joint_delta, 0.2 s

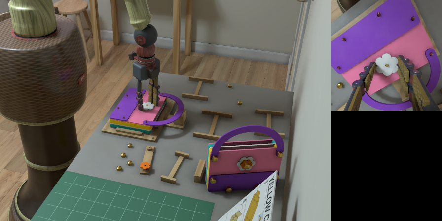R joints 5 20 48 95 2 16 24, 485 -37 75, -1 1 -100, 51 86 0, 50. Torso joints 357. Base. Camera 926 -1307 973, -23 79 -57, 96 28 0

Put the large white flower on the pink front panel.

R500501500500501501499512 B500500500
